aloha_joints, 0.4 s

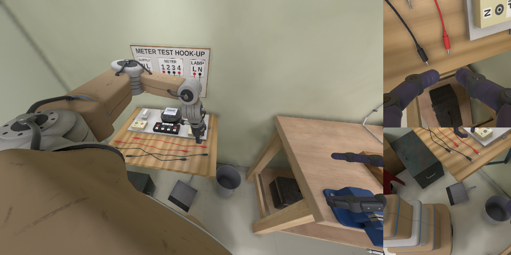R joints 120 47 -103 113 -38 36 -171, 356 -92 399, -6 73 -68, 98 -7 -16, 126, tips 0 -74 146, 0 74 147. L joints 85 47 -97 109 -72 -24 -7, 431 300 141, 32 1 -95, 87 39 30, 16, tips 0 17 146, 0 -16 147. Torso joints 597. Base. Camera 78 54 648, 52 47 -71, 67 -75 0
[1.490, 0.817, -1.693, 1.911, -1.260, -0.416, -0.126, 0.13, 0.000, 0.017, 0.146, 0.000, -0.016, 0.147, 2.086, 0.816, -1.804, 1.981, -0.668, 0.628, -2.988, 1.00, 0.000, -0.074, 0.146, 0.000, 0.074, 0.147, 0.597, 0.000, 0.000, 0.000]

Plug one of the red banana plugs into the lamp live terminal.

[1.428, 0.771, -1.695, 1.799, -1.198, -0.446, -0.088, 0.13, 0.000, 0.017, 0.147, 0.000, -0.016, 0.147, 2.086, 0.817, -1.804, 1.981, -0.667, 0.629, -2.988, 1.00, 0.000, -0.074, 0.146, 0.000, 0.074, 0.147, 0.597, 0.000, 0.000, 0.000]
